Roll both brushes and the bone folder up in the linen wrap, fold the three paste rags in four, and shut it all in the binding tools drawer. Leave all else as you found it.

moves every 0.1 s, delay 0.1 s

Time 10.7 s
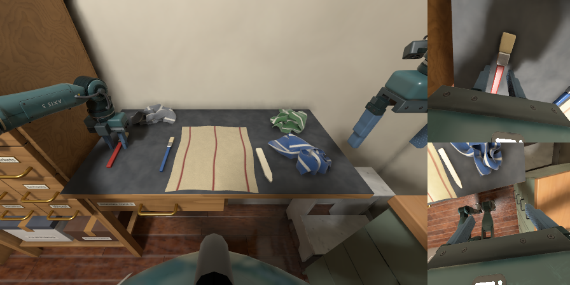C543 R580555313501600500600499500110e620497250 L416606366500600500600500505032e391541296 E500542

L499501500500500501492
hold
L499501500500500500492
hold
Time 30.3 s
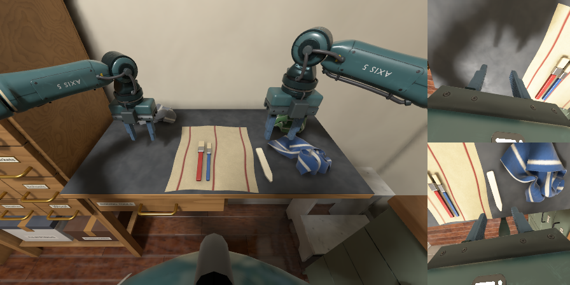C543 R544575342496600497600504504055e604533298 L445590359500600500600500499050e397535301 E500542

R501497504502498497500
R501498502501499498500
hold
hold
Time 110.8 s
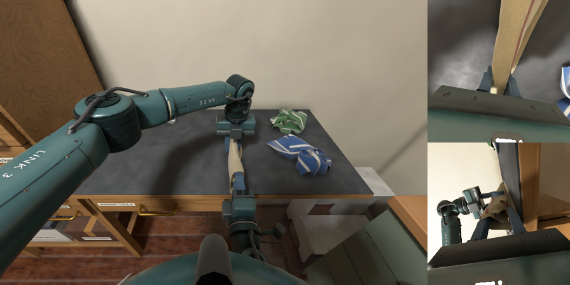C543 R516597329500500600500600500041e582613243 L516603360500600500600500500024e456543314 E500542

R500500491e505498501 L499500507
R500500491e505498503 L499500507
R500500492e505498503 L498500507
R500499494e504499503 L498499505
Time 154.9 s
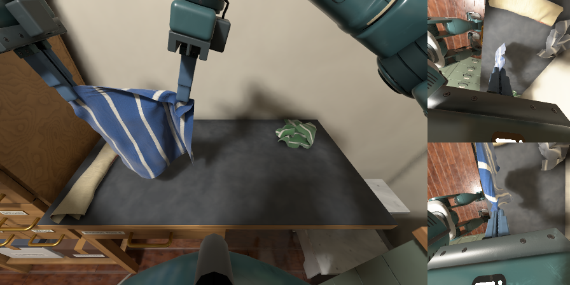C543 R487535321474597500500500600002e567515310 L441535322526597500501500600002e378514274 E500542

hold
hold
hold
hold
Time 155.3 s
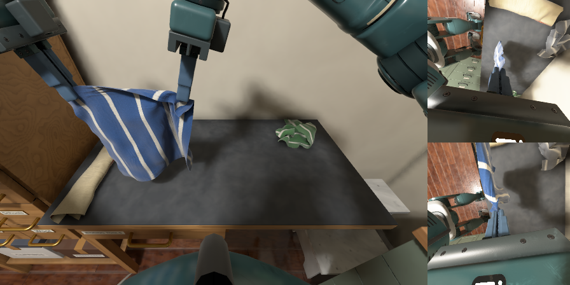C543 R487535321474597500500500600002e567515310 L441535322526597500501500600002e378514274 E500542

hold
hold
hold
hold
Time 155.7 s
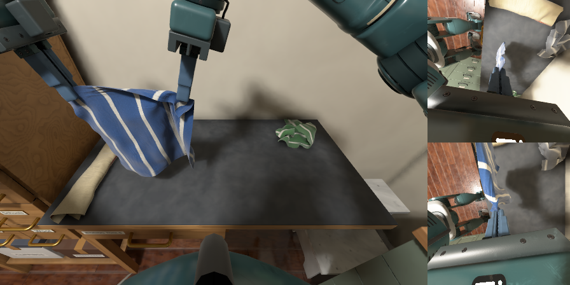C543 R487535321474597500500500600002e567515310 L441535322526597500501500600002e378514274 E500542

hold
hold
hold
hold
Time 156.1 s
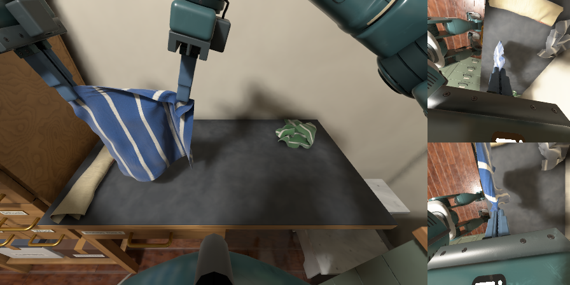C543 R487535321474597500500500600002e567515310 L441535322526597500501500600002e378514274 E500542

hold
hold
hold
hold
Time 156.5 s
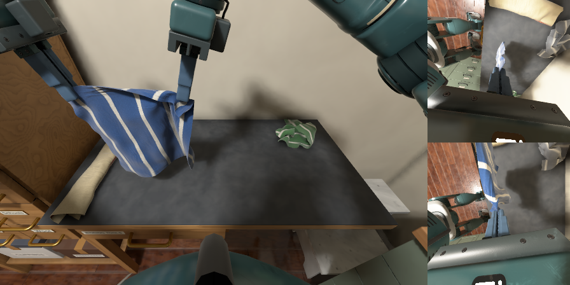C543 R487535321474597500500500600002e567515310 L441535322526597500501500600002e378514274 E500542

hold
hold
hold
hold
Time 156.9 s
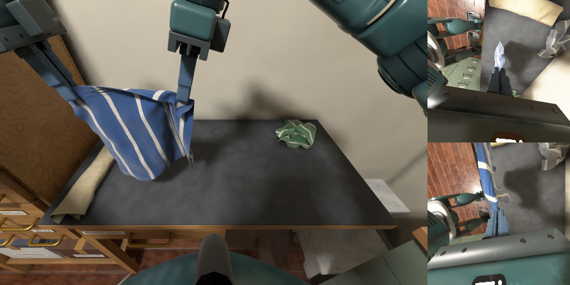C543 R487535321474597500500500600002e567515310 L441535322526597500501500600002e378514274 E500542

hold
hold
hold
hold
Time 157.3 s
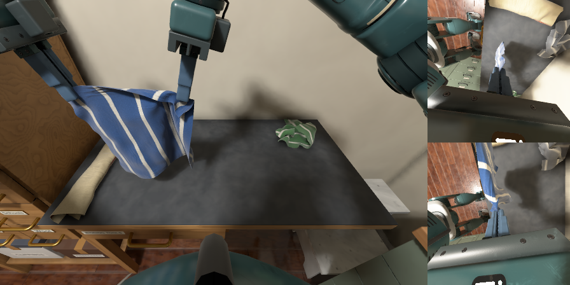C543 R487535321474597500500500600002e567515310 L441535322526597500501500600002e378514274 E500542

hold
hold
hold
hold
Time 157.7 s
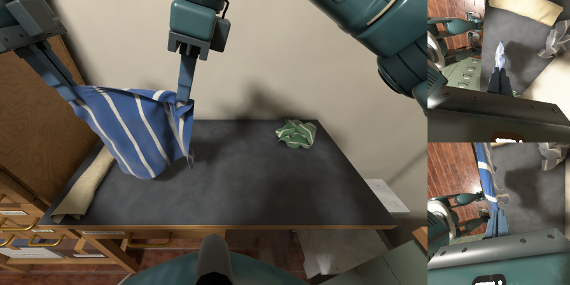C543 R487535321474597500500500600002e567515310 L441535322526597500501500600002e378514274 E500542

hold
hold
hold
hold
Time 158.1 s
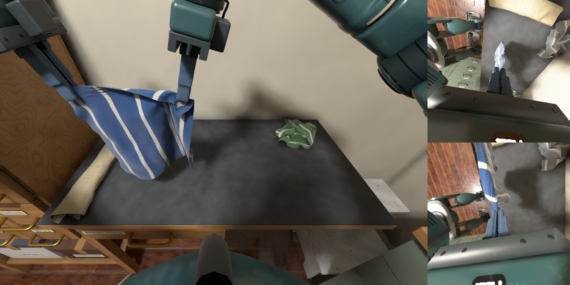C543 R487535321474597500500500600002e567515310 L441535322526597500501500600002e378514274 E500542

hold
hold
R500500499 L500500498
R500501492 L500501492
R500503484 L500503484
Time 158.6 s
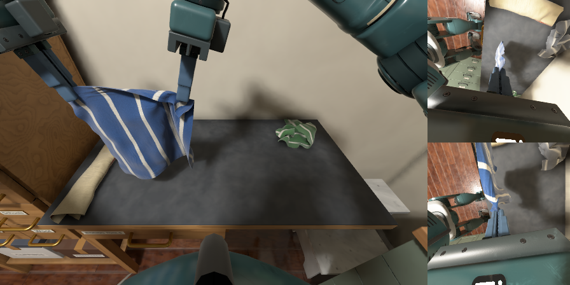C543 R487535321474597500501500600002e567515310 L441535321526597500501500600002e378514274 E500542

R500503479 L500503480e492502487
R501503479 L500503479
R501503480 L500503479
R500503480 L500503480
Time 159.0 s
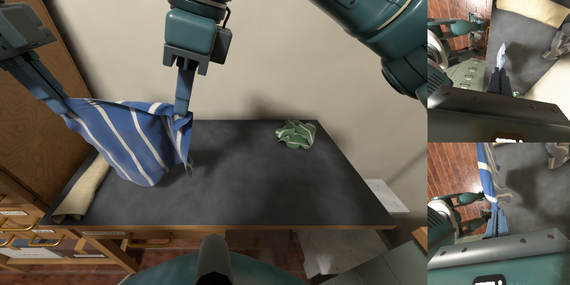C543 R487536313474597500500500600002e568516310 L441536313526597500501500600002e375516270 E500542

R500503480 L499503480
R500503479 L500503479
R500503479 L500503479
R500503479e502495498 L500503480
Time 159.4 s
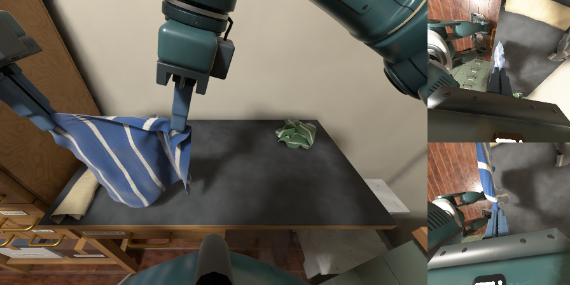C543 R487538304474597500501500600002e569516310 L441538304526597500501500600002e373518265 E500542

R500503480 L499503480
R501503480 L500503480
R500503479 L500504479
R500504481 L500505481
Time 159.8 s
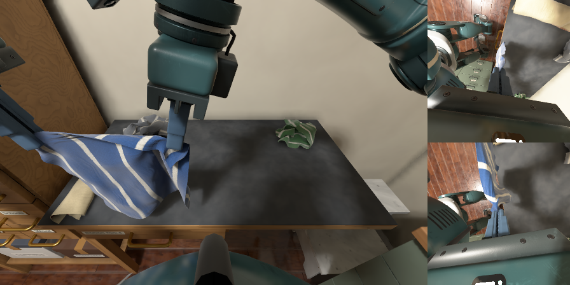C543 R487539296474597500501500600002e569514309 L441539296526597500501500600002e370520261 E500542

R500509487 L500510487
R500516495 L500515495
R500520499 L500519499
R501520499 L500520499
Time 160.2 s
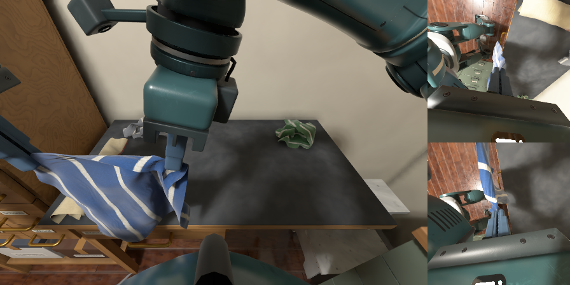C543 R487544291474597500501500600002e569515310 L441544291526597500501500600002e368524257 E500542

R501520499501500500500 L500520499
R500519499 L499520499
R500519499 L499520499
R500520499 L500520498
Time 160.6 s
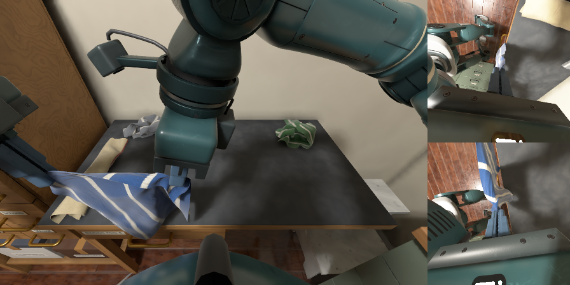C543 R487552291474597500501500600002e570519311 L441553291526597500501500600002e367527255 E500542

R501520499 L500519499
R500520499 L500519499
R500519499 L500519499
R500518499 L500518499
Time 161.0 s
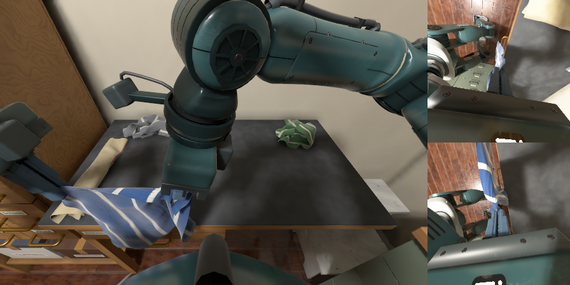C543 R487561291474597501501500600002e570524312 L441561291526597500500500600002e366531253 E500542

R500511499 L500512499
hold
hold
R501500500
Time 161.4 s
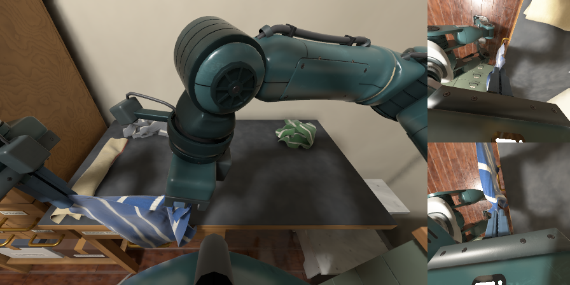C543 R487565290474597500501500600002e571526312 L441565290526597500500500600002e366533251 E500542

hold
hold
L499499501
hold
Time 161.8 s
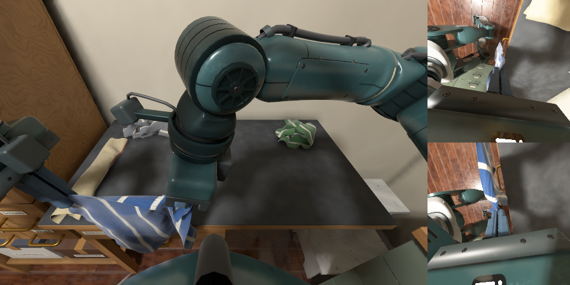C543 R487565290474597500501500600002e571526312 L441565290526597500500500600002e366533251 E500542

hold
hold
hold
hold
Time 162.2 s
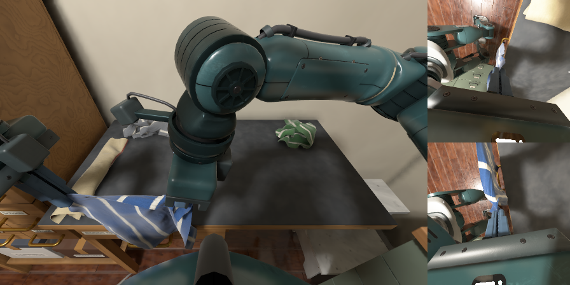C543 R487565290474597500501500600002e571526312 L441565291526597500500500600002e366533251 E500542

hold
hold
hold
hold
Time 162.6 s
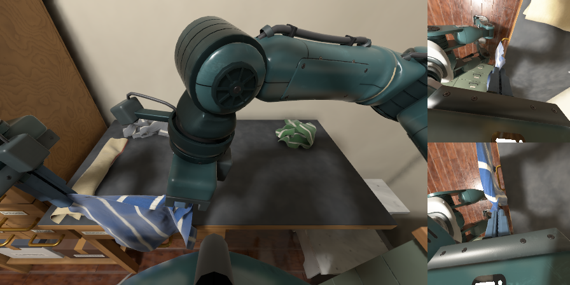C543 R487565290474597500501500600002e571526312 L441565291526597500500500600002e366533251 E500542

hold
hold
hold
hold
R500508504 L500508503
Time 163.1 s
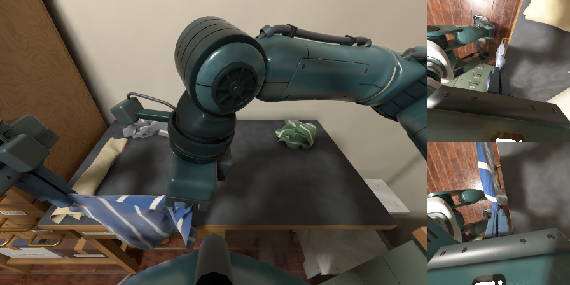C543 R487565290474597500501500600002e571526312 L441565291526597500500500600002e366533251 E500542

R500516508 L500516507
R500520509e505511501 L500520509
R500519509e504508500 L499519509
R500519508 L500519509e500500501
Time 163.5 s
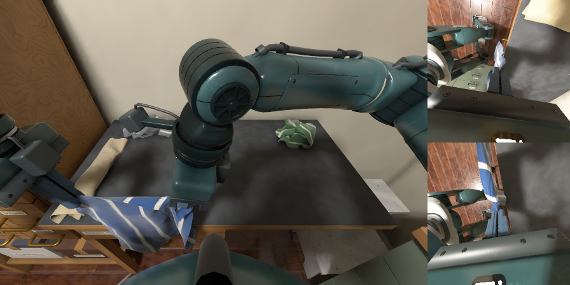C543 R487570293474597500501500600002e572530313 L441570293526597500500500600002e366533252 E500542

R500519509 L500519509
R501519509 L500518509
R501519509 L499519509
R500517512 L500516511
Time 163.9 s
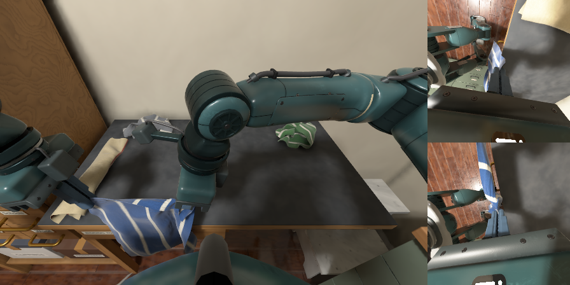C543 R487578296474597500501500600002e573534313 L441578297526597500500500600002e366534253 E500542

R500514514 L500513514
R500512515 L500512515
R500511515 L499512515
R500512516 L499512515
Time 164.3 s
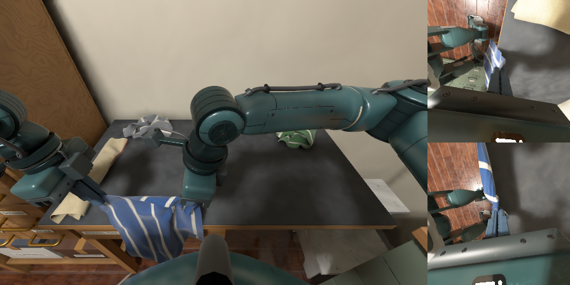C543 R487584302474597500501500600002e574538313 L441584302526597500500500600002e367534256 E500542

R500512516 L500511516
R500512516 L500511516
R501512515 L500512515
R501512515 L500512515
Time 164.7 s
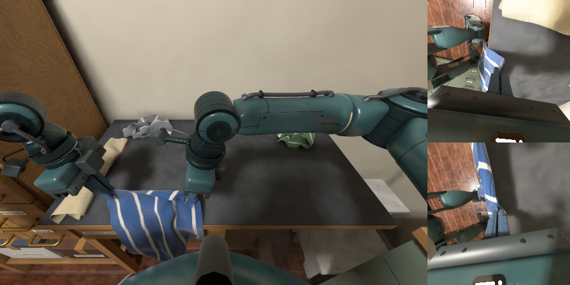C543 R487589309474597500501500600002e575541313 L440589309526597500500500600002e368534261 E500542

R500511515 L500511516
R500509518 L499509518
R500506520500499500500 L499506520e506497514
R500504521 L500504521e507495515
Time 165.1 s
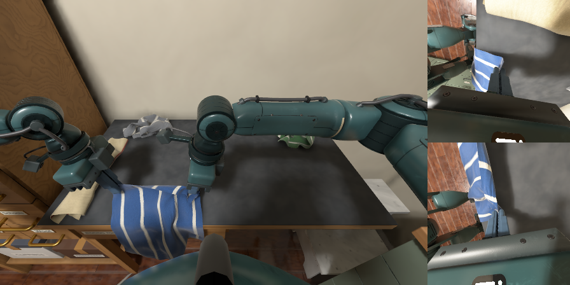C543 R487594315474597500501500600002e575544312 L440594316526597500500500600002e370534266 E500542

R500504521 L500504522e507496515
R500504521 L499504521500500500500e507498514
R500504522 L499504521
R500505522 L500504521
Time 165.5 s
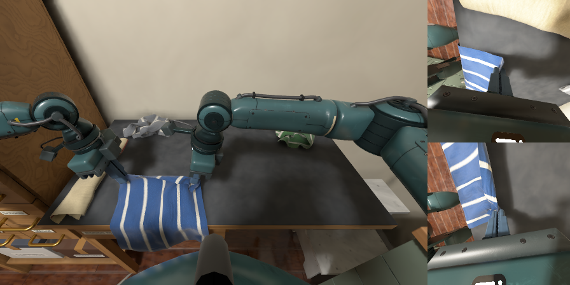C543 R487595324474597500500500600002e575545313 L441595324526597500500500600002e373532273 E500542

R500505521 L500505522
R500504521 L500505522
R500504521 L500504521
R501503521 L500503521
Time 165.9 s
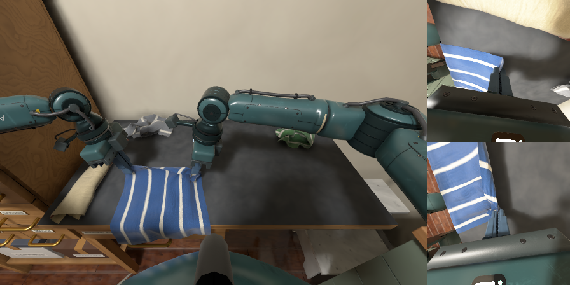C543 R487597333474597500500500600002e573546313 L441597334526597500500500600002e376532279 E500542

R501503521 L499502522
R500502521e491498502 L499502521
R500502521e491497502 L499502521
R500501522 L500502522
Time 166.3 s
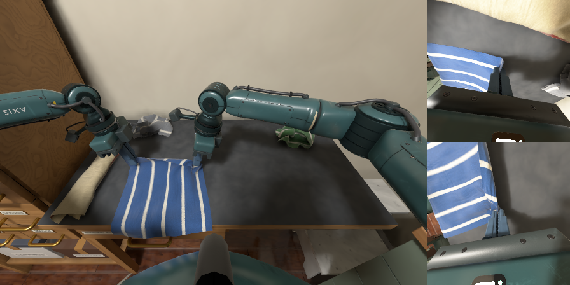C543 R487599342474597500500500600002e570547313 L441598342526597500500500600002e380533284 E500542

R500502521 L500502522
R500502521 L500501521
R500502521 L499501521
R500502521 L500502521
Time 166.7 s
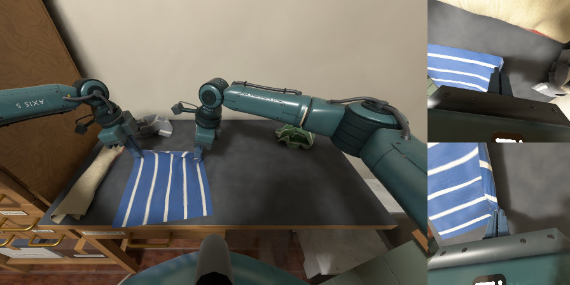C543 R487599351474597500500500600002e566547314 L441599351526597500500500600002e385534290 E500542

R501502520 L500502520
R501501513 L500501513
hold
hold
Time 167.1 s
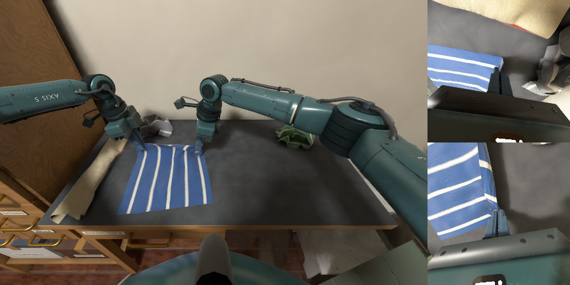C543 R487600359474597500500500600002e561548314 L441600359526597500500500600002e389535295 E500542

hold
R500500500
R500499499 L499499499
R501494495500500498500 L500495494500499501500
R502490491500499497500 L501490488500499503500e495490494
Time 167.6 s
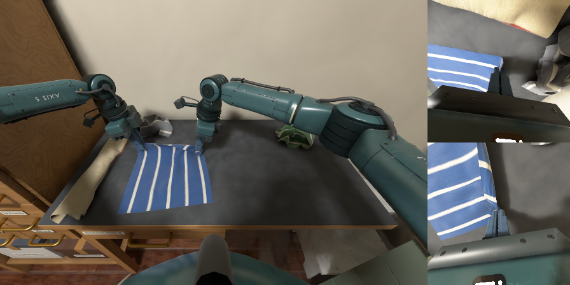C543 R487600359474597500500500600002e561548314 L441600359526597500500500600002e389535295 E500542

R503487489500499497500 L501487485500499504500e494487492
R503487488500498497500 L501487485499499503500
R503487489500498497500 L501487485499498503500
R503488489500498496500 L501488484500498503500
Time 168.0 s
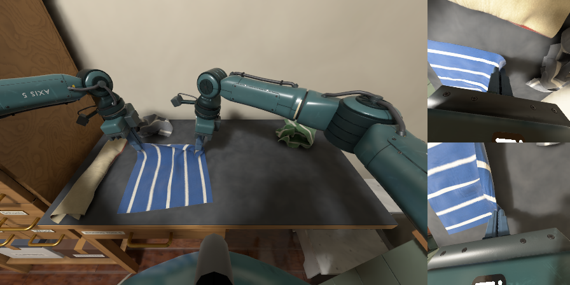C543 R488595355478597500498499600002e563544314 L441595354522598500498500600002e387530292 E500542

R503490487500499496500e503488500 L501490483500499504500
R503493486500499496500 L501493482499499504500
R504495486500498496500 L502495481499498504500
R504495486500498496500 L501496481500498504500
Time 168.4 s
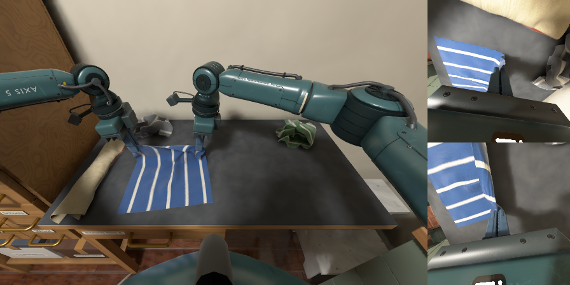C543 R489591349483599500496499600002e564540315 L442591347517599500496500600002e385528289 E500542

R503494486500498496500 L501494481500498504500
R503495486500498496500 L501495481499498504500
R504499486500498496500 L501499483499499504500
R504503488500498497500 L501503484500499503500
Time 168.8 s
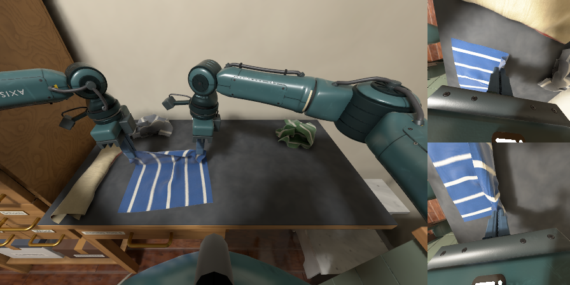C543 R490589343488599500493499600002e565538314 L443589339512599501493500600002e383526286 E500542

R503505489500499497500 L501505484500498503500
R503505488500499496500 L501506484499498503500
R503505488500499496500 L500505484499499504500
R504505489500498497500 L500505485499499504500
